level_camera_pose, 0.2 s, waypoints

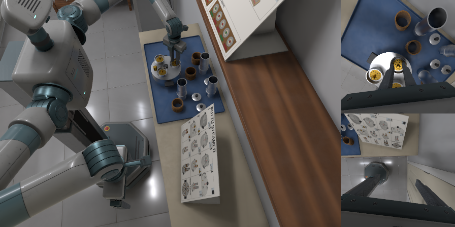R -163 735 141, 0 100 0, 1 0 -100, 128. L -11 1061 917, 0 100 0, 80 0 -60, 28. Base. Camera 1209, -3 88 47, 100 4 0
R459684285500600500501500400128 L497765479500600500580500440028 B500500500

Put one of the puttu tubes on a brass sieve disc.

L497763479500600499580499440028
